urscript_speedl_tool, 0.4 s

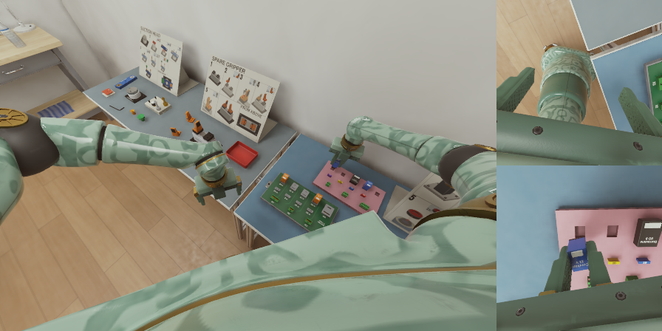R 382 632 442, 1 100 1, 88 0 -47, 20. L -91 544 246, 0 100 0, 95 0 30, 110. Base. Camera 701, 0 83 56, 100 0 0

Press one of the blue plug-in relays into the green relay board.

speedl(in_tool([-0.101, -0.043, -0.023, 0.03, 0.02, -1.68]), a=5) # right
rq_move(255) # right
speedl(in_tool([0.000, 0.000, 0.000, 0.00, 0.00, 0.00]), a=5) # left
rq_move(0) # left
set_base([0.000, 0.000, 0.000])
